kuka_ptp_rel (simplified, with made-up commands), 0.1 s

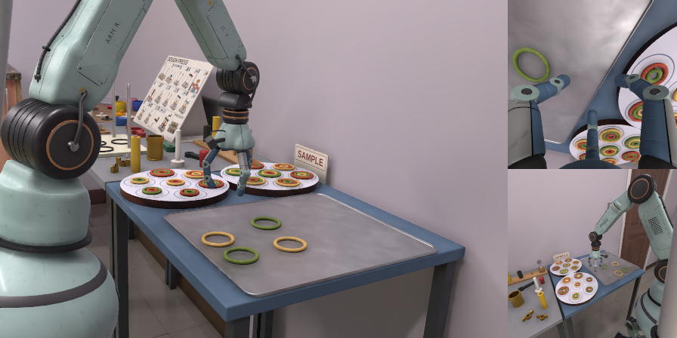R joints -10 16 116 -1 40 -66, 402 79 67, -1 1 -100, 21 98 1, 75, tips 0 -46 146, 40 23 147, -39 23 146. Torso joints 255. Base. Camera -294 -832 419, 62 74 -26, 78 -63 5

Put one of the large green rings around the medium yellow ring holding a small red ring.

PTP_REL {A1 3.30, A2 0.03, A3 0.05, A4 0.78, A5 -0.11, A6 -3.86}
GRIP(75.3)
